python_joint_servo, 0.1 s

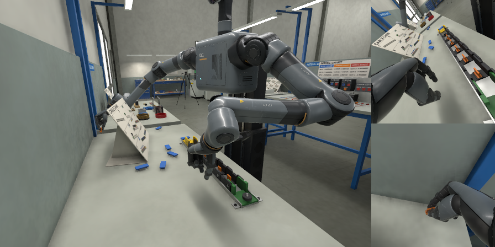R joints 36 79 -83 61 11 19 120, 589 -551 78, 17 40 -90, 93 -37 2, 0, tips 16 40 124, 24 54 125, 6 44 65, -13 42 58. L joints -17 50 -3 126 83 -79 -68, 349 254 86, 0 -4 -100, 0 100 -4, 12, tips 17 -26 123, 25 -66 125, 6 -44 75, -13 -40 67. Torso joints 789. Base. Camera 657 702 410, -47 -84 -27, -87 49 -3
right.servo_j([0.627, 1.376, -1.446, 1.057, 0.192, 0.338, 2.095])
right.gripper.move(0.000)
right.move_thumb(0.016, 0.040, 0.124)
right.move_index(0.024, 0.054, 0.125)
right.move_middle(0.006, 0.044, 0.065)
right.move_ring(-0.013, 0.042, 0.058)
left.servo_j([-0.299, 0.875, -0.057, 2.205, 1.450, -1.385, -1.183])
left.gripper.move(0.012)
left.move_thumb(0.017, -0.026, 0.123)
left.move_index(0.025, -0.066, 0.125)
left.move_middle(0.006, -0.044, 0.075)
left.move_ring(-0.013, -0.040, 0.067)
torso.move(0.789)
base.move(0.000, 0.000, 0.000)

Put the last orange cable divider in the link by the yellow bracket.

right.servo_j([0.675, 1.520, -1.472, 1.198, 0.150, 0.346, 2.161])
right.move_thumb(0.018, 0.048, 0.122)
right.move_index(0.023, 0.045, 0.122)
left.servo_j([-0.301, 0.875, -0.056, 2.206, 1.450, -1.385, -1.184])
left.move_middle(0.006, -0.043, 0.075)
left.move_ring(-0.013, -0.040, 0.066)
